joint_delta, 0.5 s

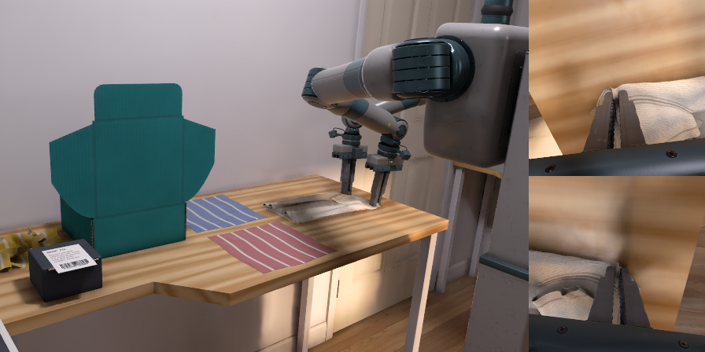R joints 79 39 -106 92 -94 66 60, 594 -230 16, -8 8 -99, -12 -99 -7, 9. L joints 79 -17 -114 82 -103 73 -83, 454 -211 17, 10 6 -99, 13 99 7, 8. Torso joints 807. Base. Camera -497 1156 547, 71 -65 -27, -66 -75 6

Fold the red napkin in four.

R499493499497499503505497 L500505498504498498501497 B500500500
